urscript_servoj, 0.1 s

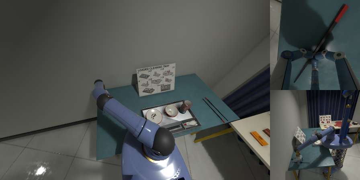R joints -48 81 -43 51 49 62 109, 594 310 785, 1 -2 -100, -14 -99 1, 4, tips 0 -13 133, 6 5 134, -8 5 133. Torso joints 583. Base. Camera 14 134 1601, 61 -14 -78, -23 -97 0
servoj([-0.8334, 1.4192, -0.7545, 0.8969, 0.8539, 1.0756, 1.9063])
rq_move(247)
set_thumb([0.000, -0.013, 0.133])
set_index([0.006, 0.005, 0.134])
set_middle([-0.008, 0.005, 0.133])
set_torso([0.583])
set_base([0.000, 0.000, 0.0000])

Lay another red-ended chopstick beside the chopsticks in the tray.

servoj([-0.8345, 1.4138, -0.7553, 0.8999, 0.8522, 1.0782, 1.9060])
rq_move(253)
set_thumb([0.000, -0.011, 0.132])
set_index([0.007, 0.003, 0.132])
set_middle([-0.007, 0.004, 0.132])
set_base([0.000, 0.000, 0.0001])
